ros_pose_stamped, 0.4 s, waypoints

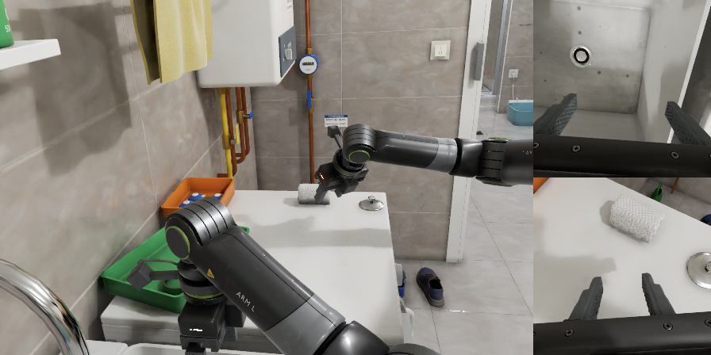R 497 -644 84, 34 -49 -80, -81 -58 2, 48. L 615 -63 97, 0 0 -100, 0 -100 0, 110. Camera 433 402 573, 19 -90 -38, -98 -18 -6
right_pose: {position: {x: 0.4971, y: -0.6441, z: 0.0839}, orientation: {x: 0.846, y: -0.430, z: 0.277, w: 0.151}}
right_gripper: {position: 0.0480}
left_pose: {position: {x: 0.6149, y: -0.0628, z: 0.0972}, orientation: {x: -1.000, y: -0.001, z: 0.001, w: 0.001}}
left_gripper: {position: 0.1100}

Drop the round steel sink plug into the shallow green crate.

right_pose: {position: {x: 0.3841, y: -0.7310, z: 0.0814}, orientation: {x: 0.746, y: -0.571, z: 0.271, w: 0.210}}
left_pose: {position: {x: 0.6150, y: -0.0628, z: 0.0971}, orientation: {x: -1.000, y: -0.001, z: 0.001, w: 0.000}}
